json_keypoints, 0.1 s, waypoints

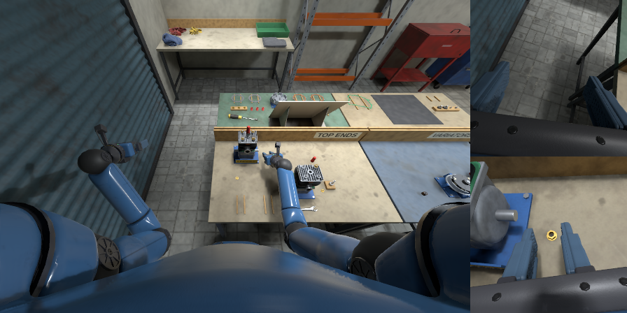R 655 -199 56, 76 16 -63, 21 -98 0, 32. L 520 438 323, 78 12 -62, 16 -99 0, 94. Base. Head 0 56. Camera 101 0 852, 56 0 -83, 0 -100 0
{"right": {"points": [563.8, -218.1, 131.9, 649.1, -173.1, 55.9, 660.1, -224.0, 56.0]}, "left": {"points": [426.4, 423.4, 397.1, 528.6, 381.7, 323.3, 510.7, 494.3, 322.8]}, "base": [0.0, 0.0, 0.000], "head": [0.000, 0.977]}

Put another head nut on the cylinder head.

{"right": {"points": [581.0, -215.2, 105.9, 666.1, -170.0, 29.7, 677.2, -220.9, 29.7]}, "left": {"points": [426.9, 422.9, 396.9, 529.1, 381.2, 323.0, 511.1, 493.7, 322.5]}, "base": [0.1, 0.3, 0.000], "head": [-0.001, 0.976]}
